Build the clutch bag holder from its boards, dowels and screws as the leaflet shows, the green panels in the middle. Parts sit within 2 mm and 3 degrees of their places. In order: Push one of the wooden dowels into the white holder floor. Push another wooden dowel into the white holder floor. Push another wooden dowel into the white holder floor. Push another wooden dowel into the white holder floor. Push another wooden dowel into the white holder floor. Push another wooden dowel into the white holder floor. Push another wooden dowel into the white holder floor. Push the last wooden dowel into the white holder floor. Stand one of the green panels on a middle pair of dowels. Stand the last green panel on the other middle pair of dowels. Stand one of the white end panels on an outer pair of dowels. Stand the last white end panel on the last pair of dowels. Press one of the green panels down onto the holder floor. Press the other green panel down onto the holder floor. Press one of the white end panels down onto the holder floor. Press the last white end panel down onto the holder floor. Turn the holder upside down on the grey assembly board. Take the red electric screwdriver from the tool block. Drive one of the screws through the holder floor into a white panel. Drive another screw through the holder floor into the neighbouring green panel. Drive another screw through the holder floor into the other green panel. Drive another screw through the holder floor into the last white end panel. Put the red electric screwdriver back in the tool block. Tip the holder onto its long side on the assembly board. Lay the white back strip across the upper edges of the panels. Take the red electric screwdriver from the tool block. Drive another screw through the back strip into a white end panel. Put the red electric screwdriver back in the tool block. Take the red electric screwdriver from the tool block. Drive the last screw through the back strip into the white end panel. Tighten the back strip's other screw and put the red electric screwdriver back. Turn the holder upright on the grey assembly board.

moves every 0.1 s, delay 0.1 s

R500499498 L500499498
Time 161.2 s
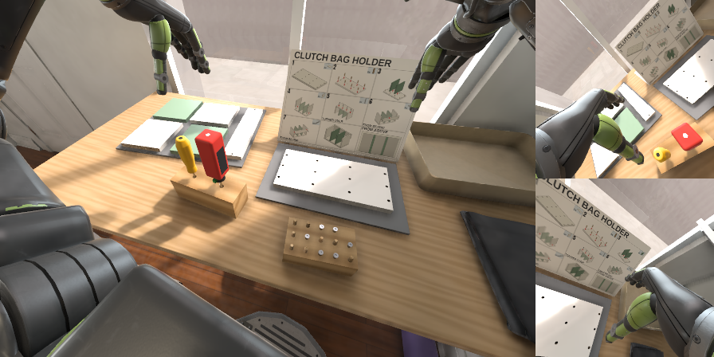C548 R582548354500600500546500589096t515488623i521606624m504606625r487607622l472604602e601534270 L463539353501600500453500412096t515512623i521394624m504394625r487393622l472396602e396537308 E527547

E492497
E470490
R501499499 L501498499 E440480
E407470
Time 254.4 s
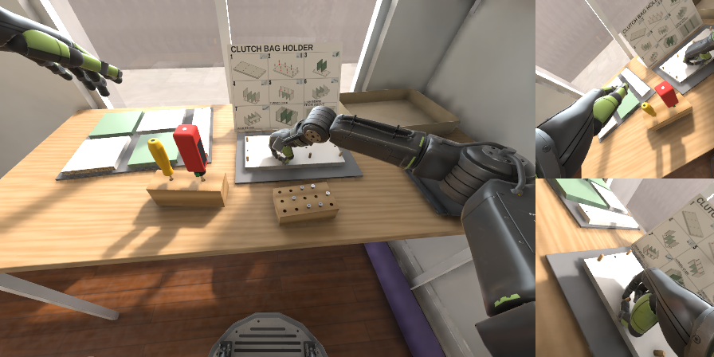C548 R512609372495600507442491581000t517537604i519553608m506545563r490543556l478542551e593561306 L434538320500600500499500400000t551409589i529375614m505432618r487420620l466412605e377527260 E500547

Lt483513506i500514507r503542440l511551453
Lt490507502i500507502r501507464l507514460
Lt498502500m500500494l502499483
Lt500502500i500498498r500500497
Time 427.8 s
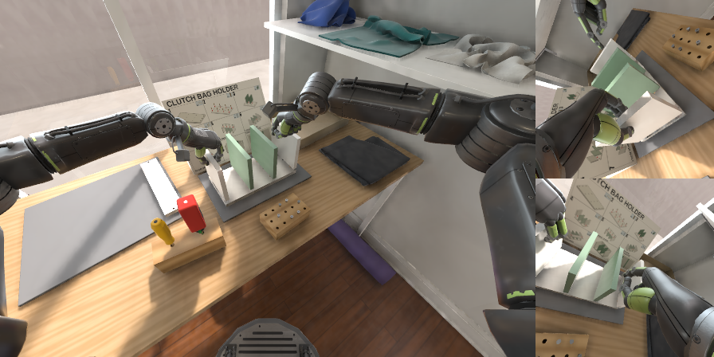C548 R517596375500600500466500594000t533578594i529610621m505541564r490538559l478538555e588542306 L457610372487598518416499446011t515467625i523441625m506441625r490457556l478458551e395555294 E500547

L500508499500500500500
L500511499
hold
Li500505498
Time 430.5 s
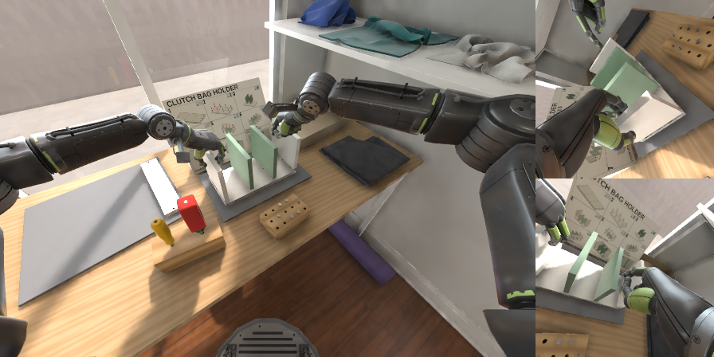C548 R517596375500600500466500594000t533578594i529610621m505541564r490538559l478538555e588542306 L457611372487598518416499446030t515476625i524431626m506431625r490459562l478460555e395554294 E500547

L501476499r500500502
L501473499r500500502
L501475499l501500502
L501480499r500501501
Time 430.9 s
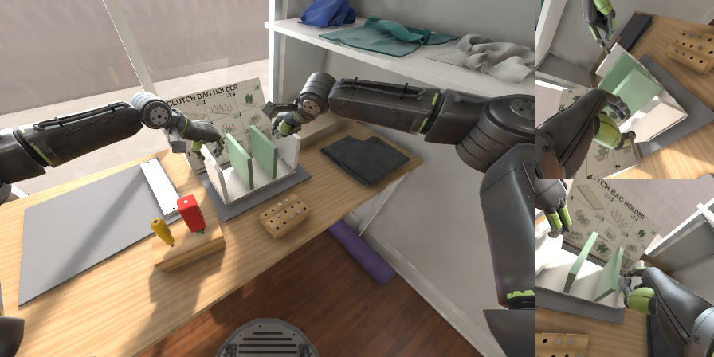C548 R517596375500600500466500594000t533578594i529610621m505541564r490538559l478538555e588542306 L457602372487598518416499446030t515476625i524431625m506431625r490459565l478461557e395551293 E500547

L501488499
hold
hold
hold
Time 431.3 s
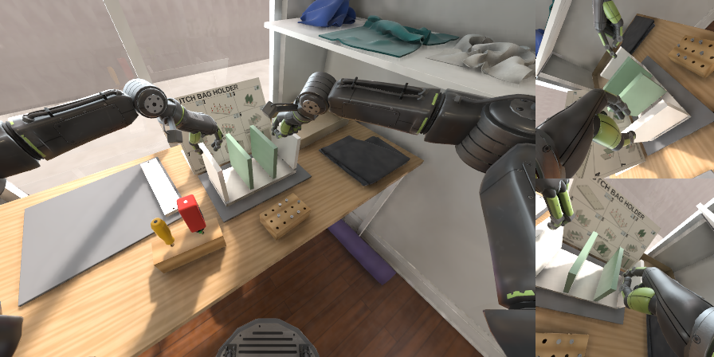C548 R517596375500600500466500594000t533578594i529610621m505541564r490538559l478538555e588542306 L457597372487598518416499446030t515476625i524431625m506431625r490460566l479461559e395549293 E500547

Re500508501
Re501519502
Re500529503
R501500499e499532503
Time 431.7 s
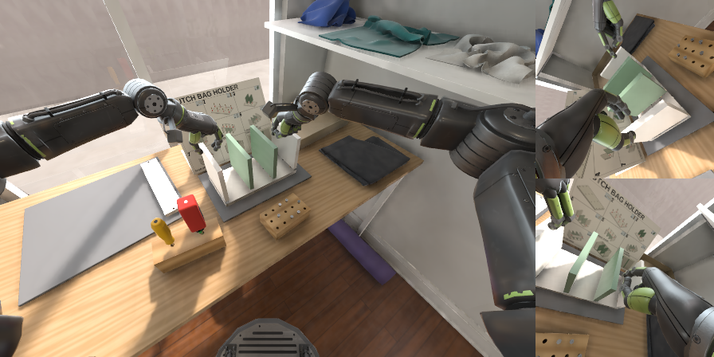C548 R516596375499600500466500594000t533578594i529610621m505541564r490538559l478538555e589549307 L457597372487598518416499446030t515476625i524431625m506431625r490460566l479461559e395549293 E500547

Re496532502 Le501502501
Re495529501
Re492530501 Le502498502
Re490531500
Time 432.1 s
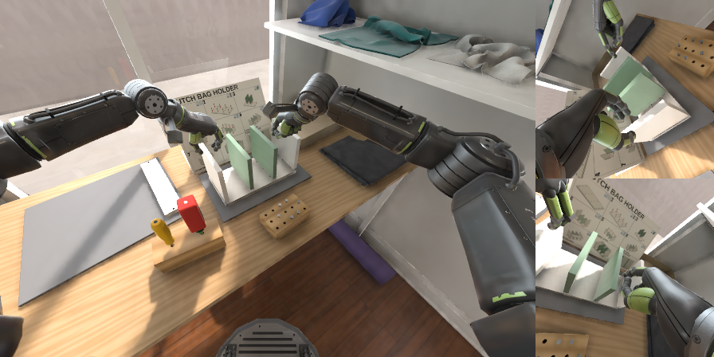C548 R517596375499600500466500594000t533578594i529610621m505541564r490538559l478538555e587562307 L457597371487598518416499446030t515476625i524431625m506431625r490460566l479461559e395549293 E500547

Re487530500
Re485527500
Re483527499
Re481527498
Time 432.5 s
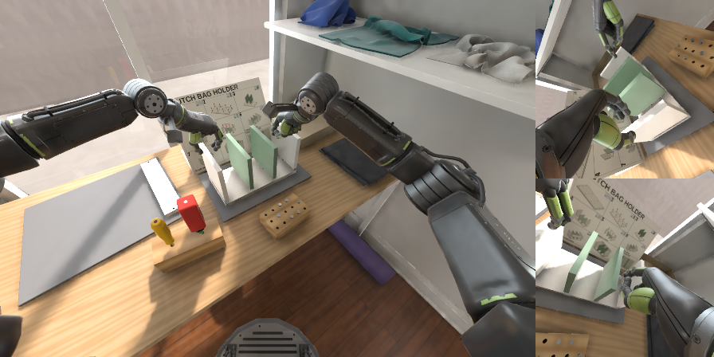C548 R517596375499600500466500594000t533578594i529610621m505541564r490538559l478538555e582575307 L457597372487598518416499446030t515476625i524431625m506431625r490460566l479461559e395549293 E500547

Re480526497
Re479522497
hold
Re493504500
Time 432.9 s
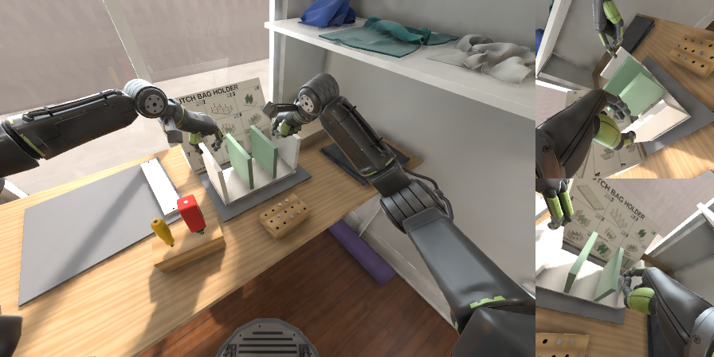C548 R517596375499600500466500594000t533578594i529610621m505541564r490538559l478538555e575584305 L457597372487598518416499446030t515476625i524431625m506431625r490460566l479461559e395549293 E500547

hold
hold
hold
Rt500498503m500499501
Rt498483517i498499501m500498514r500500501
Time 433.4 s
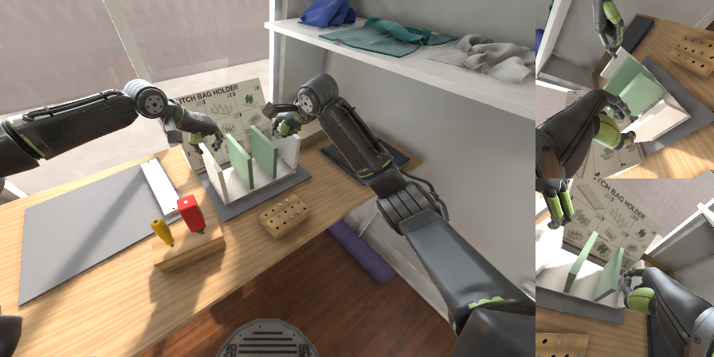C548 R517596375499600500466500594000t533578595i529610621m505540564r490538559l478538555e574585305 L457597372487598518416499446030t515476625i524431625m506431625r490460566l479461559e395549293 E500547

Rt493455530i496497502m500512542r500500502l500500501
Rt489431526i496496502m501547556r500501505l500501503
Rt486432512i497497502m501558542l501501503
Rt488454499m501550517r500502504l501501504
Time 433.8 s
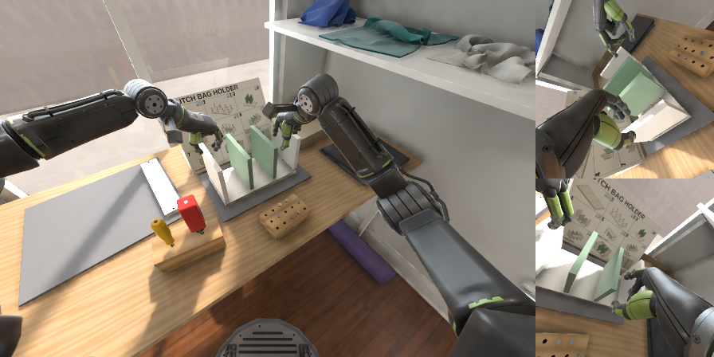C548 R517596375499600500466500594067t522511627i525607624m506579624r490538563l478538557e574585305 L457597372487598518416499446030t515476625i524431625m506431625r490460566l479461559e395549293 E500547

Rt493477496m501527502r500502503
Rm500512499r500501501
Rt499500500i500498501m500501499r500500501 Li500499500m500499500
R500498498500497500500t500513501i500488501m500489500 L502498497500501500500t500507500i500492500m500492500
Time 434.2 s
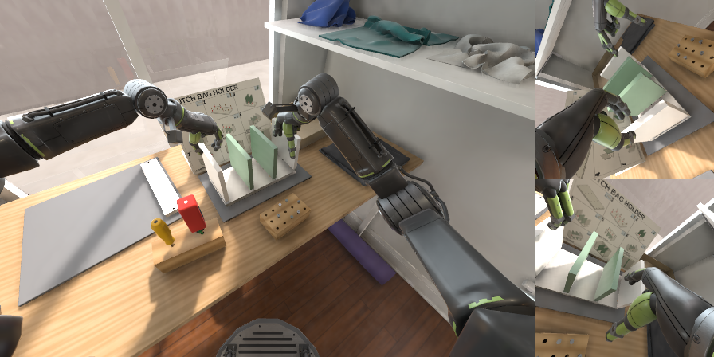C548 R517596375499600500466500594096t515489623i524606624m506605625r490540565l479539560e574585305 L457597372487598518416499446030t515476625i524431625m506431625r490460566l479461559e395549293 E500547

R499496497500494500500t500512501m500488500 L504496495499503499500i500492500m500492500
R496492495500490500500t500511500i500489500m500488500 L507492490497505499500t500506500
R493488492500486500500t500510500i500489500m500488500 L512487483497507499500
R490485490500484500500t500511500i500488500m500488500 L517483477497508499500
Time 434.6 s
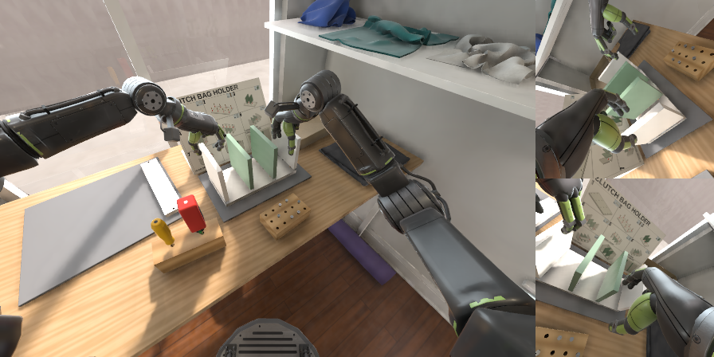C548 R514593373500600500453500588069t515505625i524589626m506589625r490540566l479539560e574583306 L460594367490598516412499452045t515483625i524423625m506423625r490460566l479461559e395548293 E500547

R488483488500483500500t500511500i500489500m500489500 L519481474496509498500
R487482488500483500500t500502500i499500500m500499500l500500499 L520480472496509498500
R488482488500483500500t500507499i500498500m500496499r500501498l500500498 L520480472496509499500
R487481488500483501500t500502500i500496500m500497500r500501500l500500499 L521480472495509499500
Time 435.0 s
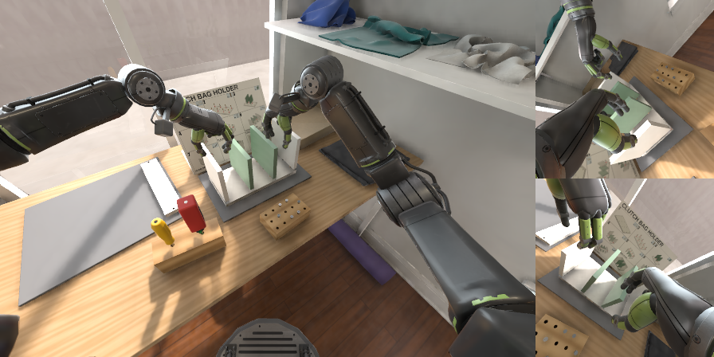C548 R509586369500600500432500573053t515514625i523582626m506581625r490540565l479539559e572579308 L468586356494599512406498465045t515483625i524423625m506423625r490460566l479461559e394546292 E500547

R487481488500483501500t500502500i500496500l500500501e494485506 L521480472495509498500e504491502
R488481488500483500500t500503500m500498500l500500501e497481506 L521480472496508498500
R488481488500483500500t500501500i500499500m500499500e496480506 L520481473496508498500
R488482489500484500500m500501500 L519481474496509498500
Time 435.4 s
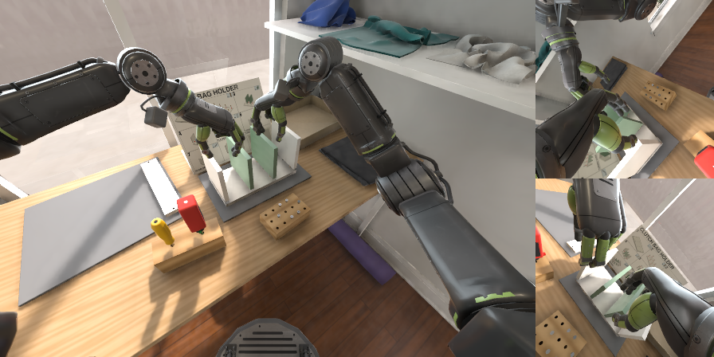C548 R503578364500600500415500553045t515518624i523578626m506577625r491541566l479539560e570572310 L477578344498600506403499478045t515483625i524423625m506423625r490460566l479461559e396542293 E500547

R490485490500484500500t500499500m500501500 L517483476496509499500
R492488492500485500500 L514487482496507499500
R496492495499489501500e496490502 L509492489497505499500
R498495497499493501500 L505496494498504499500
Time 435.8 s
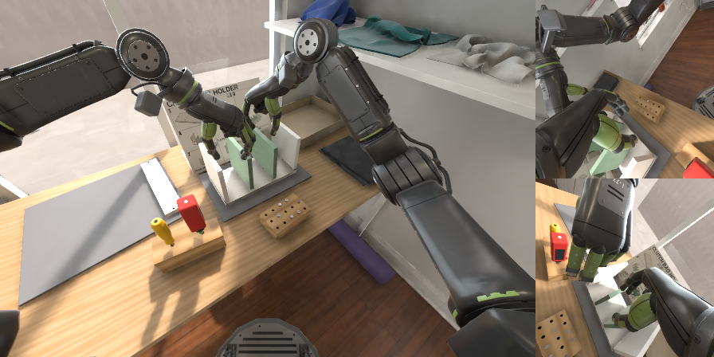C548 R499573361500600500406500533046t515517624i524577626m506578625r491541566l479539560e567567312 L483573336500600501401500489045t515483625i524423625m506423625r490460566l479461559e398540295 E500547

R501498498 L502498497
hold
hold
hold
hold
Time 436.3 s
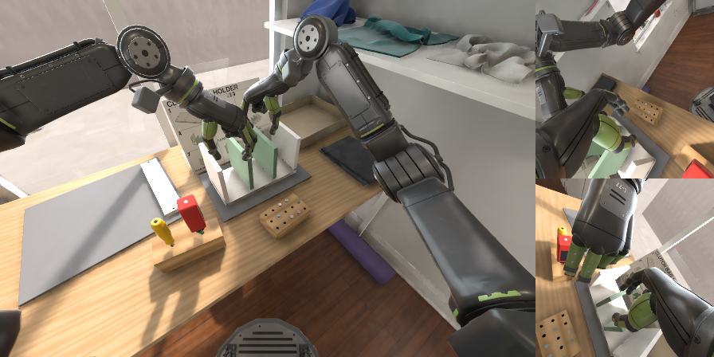C548 R499573361500600500405500531046t515517624i524577626m506578625r491541566l479539560e567566312 L483573335500600500400500490045t515483625i524423625m506423625r490460566l479461559e398541295 E500547

hold
R502499499 L502499500
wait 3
R501500499 L501500498
R501504499e499504500 L501505498e500504500
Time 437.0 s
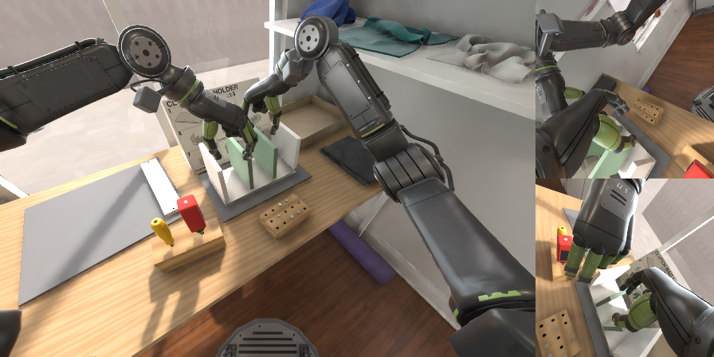C548 R499573361500600500405500531046t515517624i524577626m506578625r491541566l479539560e567566312 L483573336500600500400500490045t515483625i524423625m506423625r490460566l479461559e399541295 E500547

R501512499e500511500 L500512499e500512500
R501520498e500519500 L500519499e501519501
R501523498e500522500 L501523499e501523501
R501521499e499522500 L501522499e501522501
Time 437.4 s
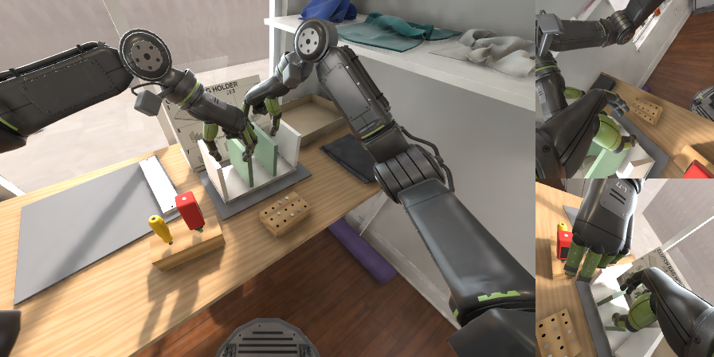C548 R499574361500600500405500531046t515517624i524577626m506578625r491541566l479539560e568568312 L483574336500600500400500490045t515483625i524423625m506423625r490460566l479461559e398542295 E500547

R501520499e498521500 L501520499e501522501
R500518499e498518500 L501517499e501520501
R500515499e499516500 L501516499e501517501
R501515498e499516501 L501516499e501517500
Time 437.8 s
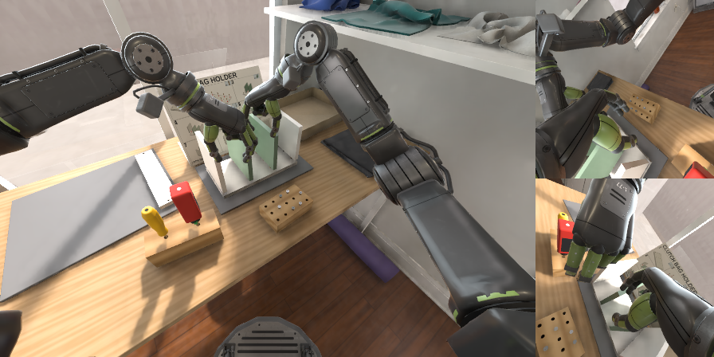C548 R499575361500600500405500531046t515517624i524577626m506578625r491541566l479539560e567568312 L483575336500600500400500490045t515483625i524423625m506423625r490460566l479461559e398542295 E500547

R501515498e499517501 L501515499e501518500
R501510499e498513501 L501510498e502515501
hold
hold
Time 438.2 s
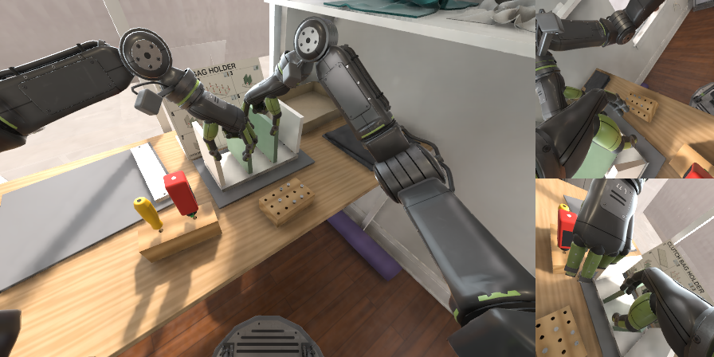C548 R499573361500600500405500531046t515517624i524577626m506578625r491541566l479539560e567566312 L483573336500600500400500490045t515483625i524423625m506423625r490460566l479461559e399540295 E500547

hold
hold
hold
B501499501
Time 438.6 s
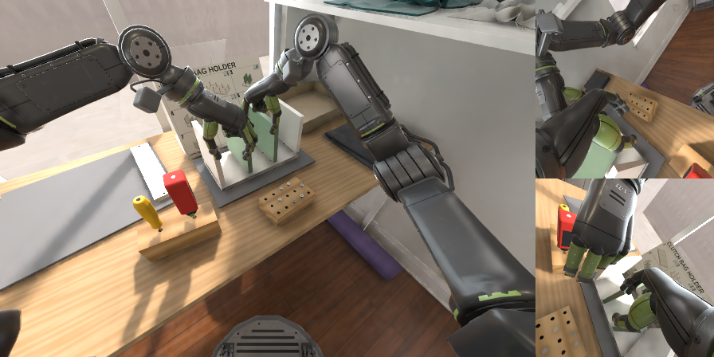C548 R499573361500600500405500531046t515517624i524577626m506578625r491541566l479539560e567566312 L483573336500600500400500490045t515483625i524423625m506423625r490460566l479461559e399540295 E500547

B504493508
B510485518
R503500500500500500500 B516476529
B522468538
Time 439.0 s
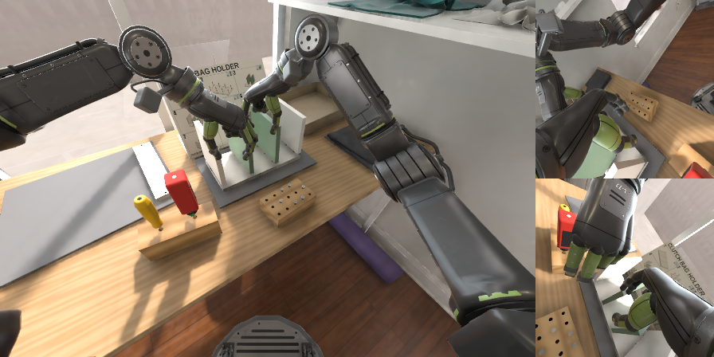C548 R500572362500600500405500531046t515517624i524577626m506578625r491541566l479539560e569566315 L484573336500600500400500490045t515483625i524423625m506423625r490460566l479461559e401540296 E500547

B527461547
B532456554
B535452559
R500499499 B538449563
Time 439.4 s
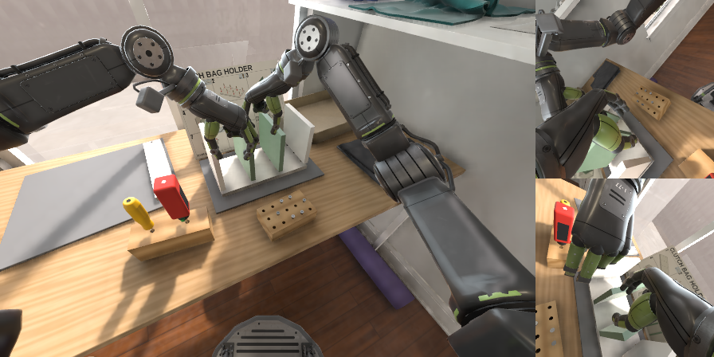C548 R499573362500600500405500531046t515517624i524577626m506578625r491541566l479539560e567566313 L484573336500600500400500490045t515483625i524423625m506423625r490460566l479461559e399540296 E500547

B539447566
B539447567
B539448565
B537450561
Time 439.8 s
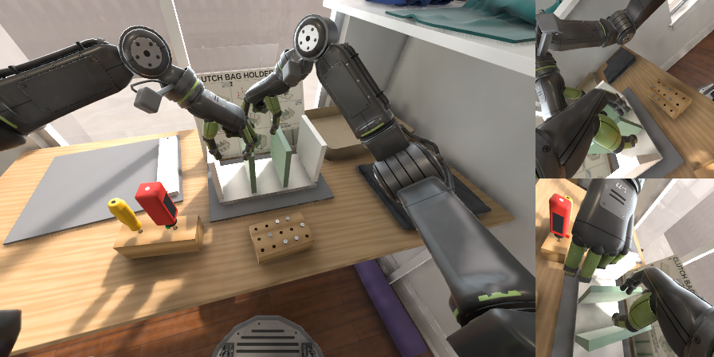C548 R499573361500600500405500531046t515517624i524577626m506578625r491541566l479539560e566566312 L483573336500600500400500490045t515483625i524423625m506423625r490460566l479461559e398540296 E500547

B533454556
B529460550
B525466543
B519472534
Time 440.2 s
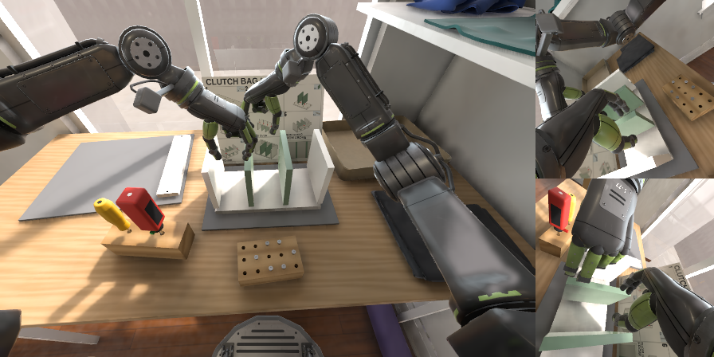C548 R499573361500600500405500531046t515517624i524577626m506578625r491541566l479539560e566566314 L483573335500600500400500490045t515483625i524423625m506423625r490460566l479461559e398540295 E500547

B513480524
B507489513
hold
hold
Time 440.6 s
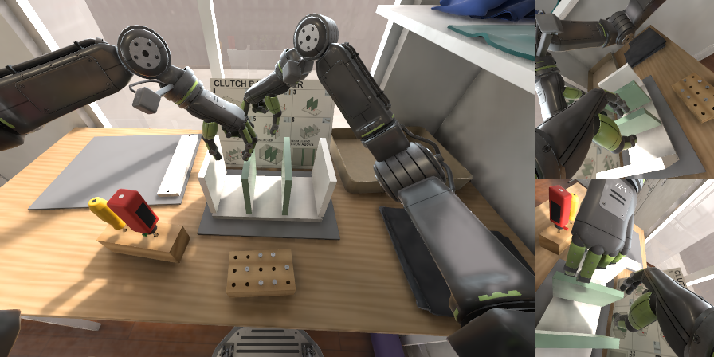C548 R499573361500600500405500531046t515517624i524577626m506578625r491541566l479539560e566566311 L483573335500600500400500490045t515483625i524423625m506423625r490460566l479461559e397540294 E500547

hold
hold
L502500501
hold
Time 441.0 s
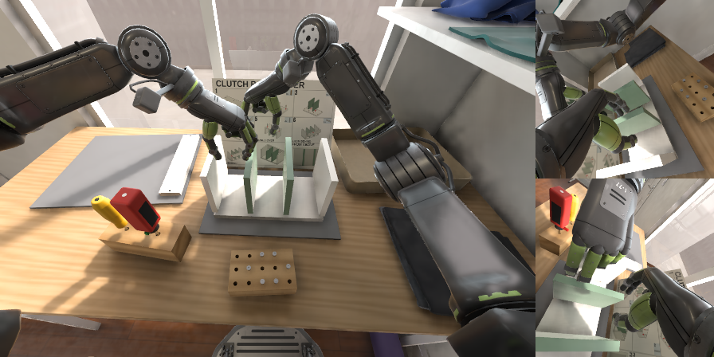C548 R499573361500600500405500531046t515517624i524577626m506578625r491541566l479539560e567566312 L483573336500600500400500490045t515483625i524423625m506423625r490460566l479461559e399540296 E500547

hold
hold
hold
hold
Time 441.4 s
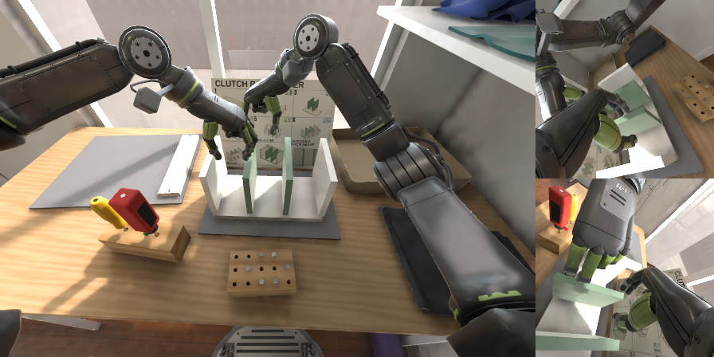C548 R499573361500600500405500531046t515517624i524577626m506578625r491541566l479539560e567566312 L483573336500600500400500490045t515483625i524423625m506423625r490460566l479461559e399540295 E500547

R502499496 L501498496
R502499494500501500500 L501498494
R502499494
hold
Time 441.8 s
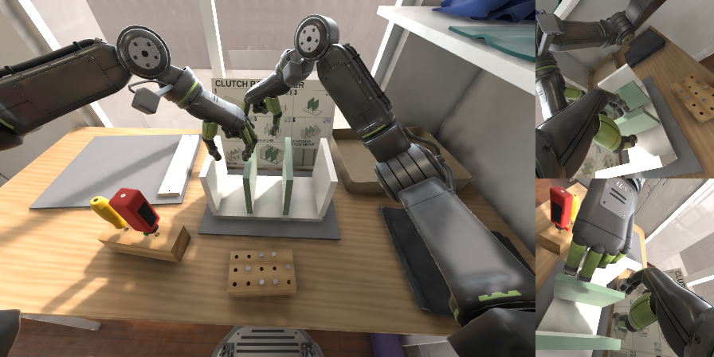C548 R499573360500600500405500532046t515517624i524577626m506578625r491541566l479539560e568567312 L483573334500600500400500490045t515483625i524423625m506423625r490460566l479461559e398540295 E500547

hold
L501499499
R500500499 L502501498
R498507498 L502508497500501500500
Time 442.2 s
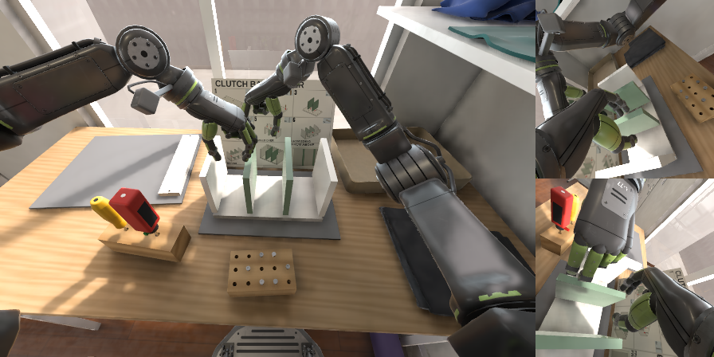C548 R499573359500600500405500532046t515517624i524577626m506578625r491541566l479539560e568567312 L483573334500600500400500490045t515483625i524423625m506423625r490460566l479461559e398540295 E500547

R497516498 L502515496
R498518498 L502517497
R500515499 L501516499
R501512499 L501512499
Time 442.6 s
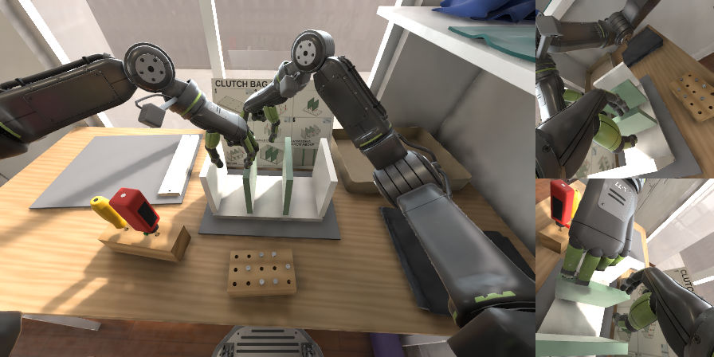C548 R498579359500600500405500532046t515517624i524577626m506578625r491541566l479539560e568572311 L484579334500600500400500491045t515483625i524423625m506423625r490460566l479461559e397544295 E500547

R501510499 L501510498
R502511499 L500511499
R502514500 L500514500m500498501
R502516500 L500516500i500498501
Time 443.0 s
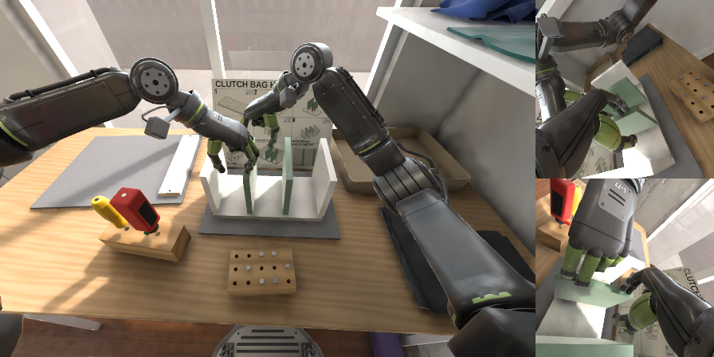C548 R498582360499600501405498532045t515517624i523577625m506577625r491541566l479539560e569574311 L484582334502600501400502491044t515483625i523424625m506425625r490460566l479461559e397546296 E500547

R502518500i501501500 L499517499m501497501
L499516499i501496501m501496501
R502515500m501501501 L499515500m501495501
Ri501502501m501502502 Li501495502
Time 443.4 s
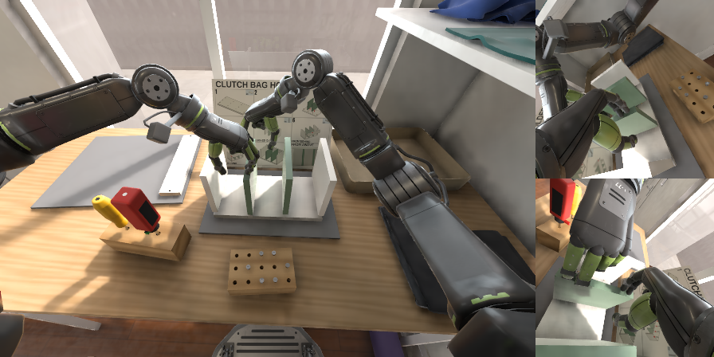C547 R498583360497600502405497532045t515517624i523576624m506576624r491541566l479539560e570575311 L484583335503600501400504491044t515484625i523425624m506425624r490460566l479461559e396547296 E500547

Lm500495502
R502515500 L499515499i501494502m500495502
R502517500i501503502 L499517499
R502519500m500503502 L499519500
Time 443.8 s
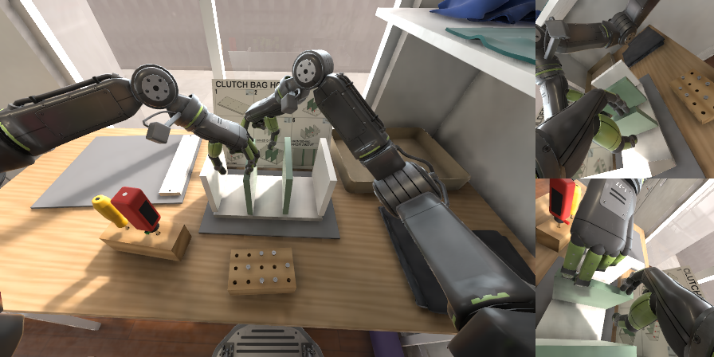C547 R498584361497600502405496532044t515517624i524576625m506576625r491541566l479539560e570576311 L484583335504600501401504491045t515484625i524425625m507423625r490460566l479461559e396547296 E500547

R502521500 L499520500i501493502
R502523500i501504501 L499521500e501500501
R502525500m501504502 L499523500i501492502m500496502
R502526500 L499524500i501491501m500496501
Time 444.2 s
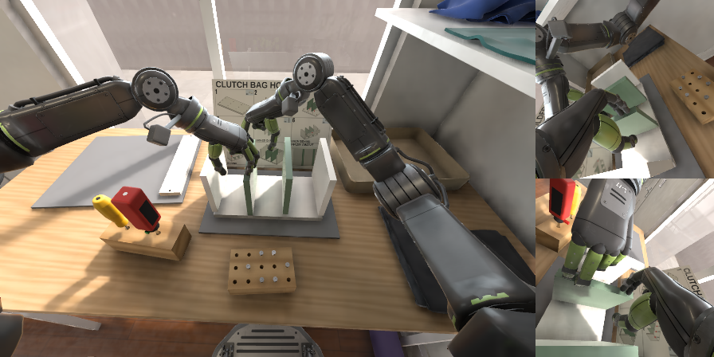C547 R498584361496600503405495532045t515517624i523576625m506576625r491541566l479539560e570577311 L484584335505600501401505490045t515484625i523426626m507422625r490460566l479461559e396547296 E500547

R501526501497499495500i502504501 Li501490501
R501525501i502505501
Rm501505502 L499522500i501489501
hold
Ri502506501 Li502488501
R502526500m501506502 L499523500
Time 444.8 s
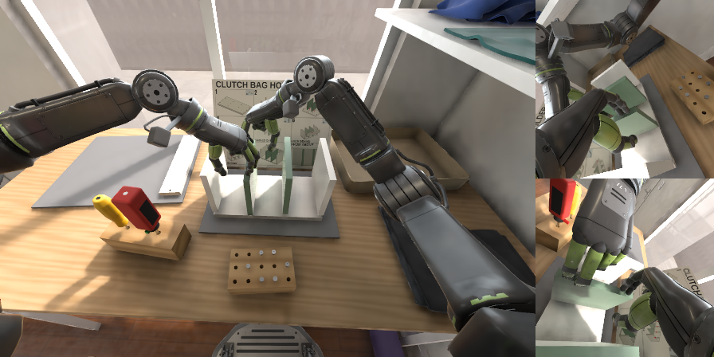C547 R498585361495600504405494532044t515517624i524576625m506576625r491541566l479539560e570577311 L484584336505600502401505491045t515484625i523425625m506422625r490460566l479461559e396547296 E500547

R502528500 L499525500i502487502m500497502
Ri502506502
Ri502506502
Ri502507502m500506503 Li502486502
L499525500i502485501
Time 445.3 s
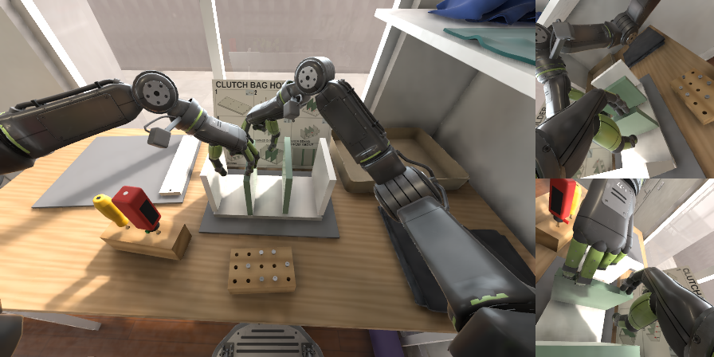C547 R498585361494600504406493532045t515517624i523576625m506577625r491541566l479539560e571578311 L484585336506600502401506491045t515484625i523425625m506422625r490460566l479461559e395548297 E500547

R501526500 L499523500
R501516500 L499515500i502484501
R501505501m501506503 L500504500i502484501
R500490501 L501489500i502485501
R503475500i500498499m500506502 L504476500m500500501
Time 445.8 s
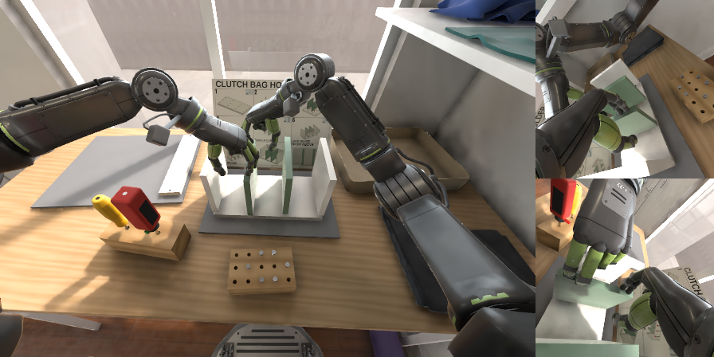C547 R498584360496600502405496532048t515517624i525582627m507577625r491541566l479539560e570576311 L484584335504600501400504491049t515484625i524420626m506420626r490460566l479461559e396547296 E500547

R516470497i498495499m500500499 L516470498i499508500m500502500
R532475494m499496498 L530475494i498513499m500503499e522482514
R546485495i499498499m500495498 L543486495e531484519
R551496497 L549496497i500505499e535488520
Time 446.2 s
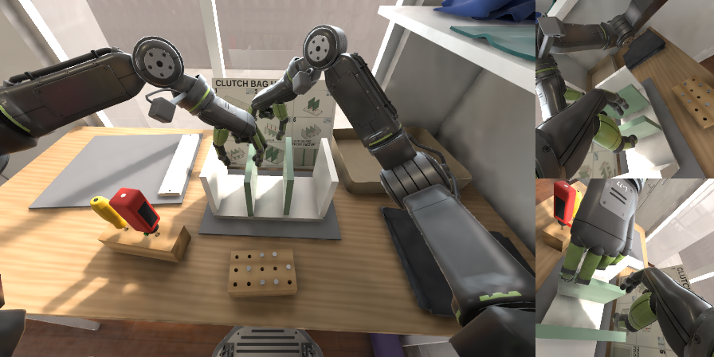C548 R508574359500600500405500532047t515517624i524578626m506580626r491541566l479539560e577570310 L492573333500600500400500491048t515484625i524420626m506422626r490460566l479461559e406539300 E500547

R542507498i500499500 L543505498
R528514498 L532511498i500501500
R513517498 L516515498
R503515499 L503516498
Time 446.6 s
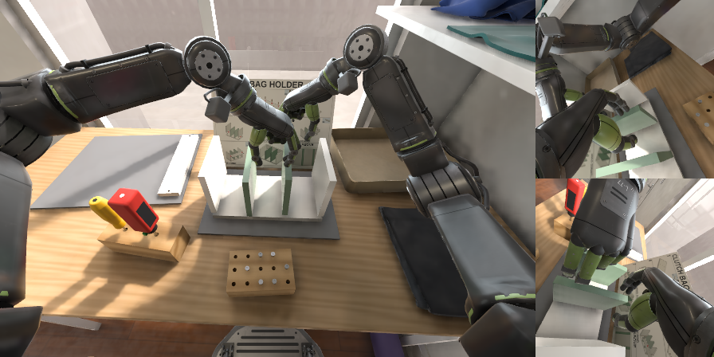C548 R523578358500600500405500532046t515517624i524577626m507578625r491541566l479539560e585574306 L508577332499600500400499491046t515484625i524423625m506422626r490460566l479461559e415538306 E500547

R498512499 L498514498
R499510499 L499511499
R500512498 L499510498
R500515499i501501500m499501500 L499513499
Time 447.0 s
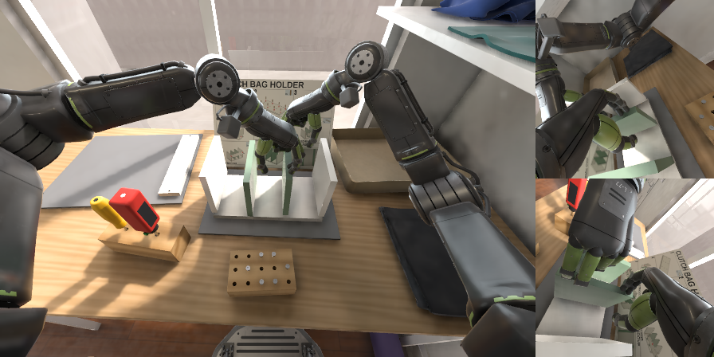C548 R524582359499600501405499532045t515517624i523576625m507577625r491541566l479539560e586577305 L509581333501600500400501491045t515484625i524423625m506423625r490460566l479461559e415541307 E500547

R500518499i501502500 L499515499
R501520499 L498518499
R501522499i501503501m500502501 L498520499i500498501
R501525499m500502502 L498522499
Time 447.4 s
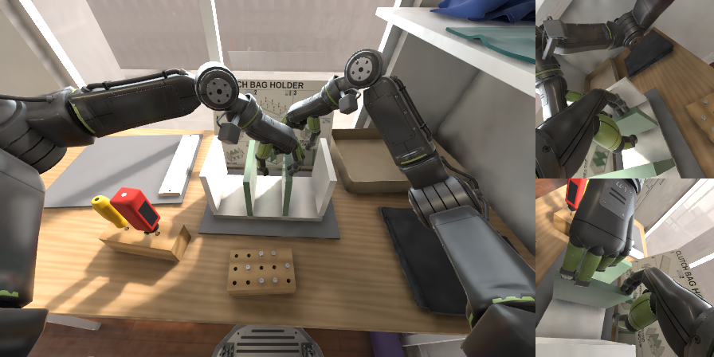C547 R523584359497600502405496532044t515517624i523576624m506576624r491541566l479539560e586579305 L510583334503600501401503490044t515484625i523424625m506424625r490460566l479461559e415543307 E500547

R501527499i502504502m500503502 L498525499m500497501e503505502
R501529500 L498526499i501496502e503504502
R501528500 L497525500m501496502
Ri503506503m501505503 L497524500i501495502m501495502
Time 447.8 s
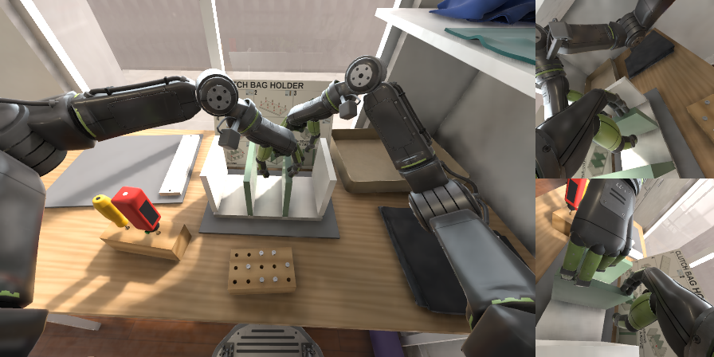C547 R523585360495600504405494532043t515517624i523575624m506575624r491541566l479539560e587581305 L510585334505600502401505490043t515484625i523425624m506425624r490460566l479461559e414544308 E500547

R501527500 Li501494502
Ri503507503 Lm501495502
Rm500506502 Li502493502
Ri503508502 L497525500m501494502
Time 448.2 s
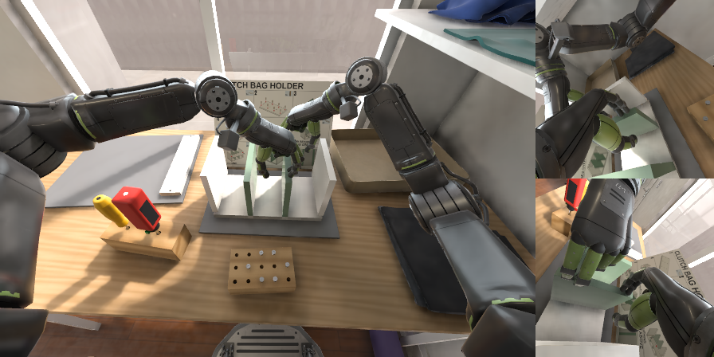C547 R523585360494600504406493532044t515517624i523575625m506576625r491541566l479539560e587581305 L510585334506600502401506490044t515484625i523425625m506424625r490460566l479461559e414544308 E500547

R500527500m500506502 L497526500i502492502
Ri503509501 Li502491502
Rm500506502 L498526499m500494502
Ri503509501 Lm500493503
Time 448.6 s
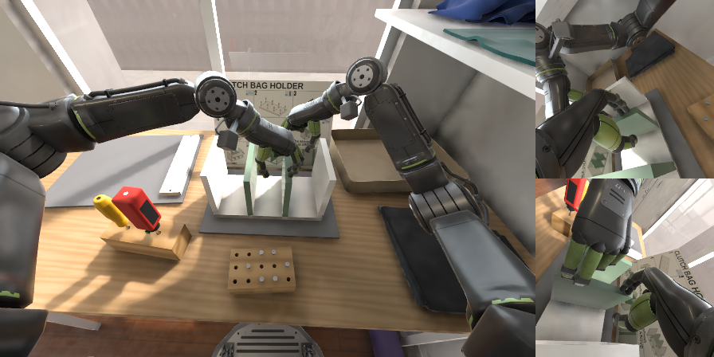C547 R524585361494600504406493532044t515517624i523575625m506577625r491541566l479539560e587581305 L510585335506600502401506490044t515484625i523425625m507424625r490460566l479461559e414544308 E500547

Ri503510501 Li502490503
R500525500 L498525499
R500517500i504510502m500507502 L498520499i502489502
R499507500i504511502 L498514499
R499497500 L499506499i502489501
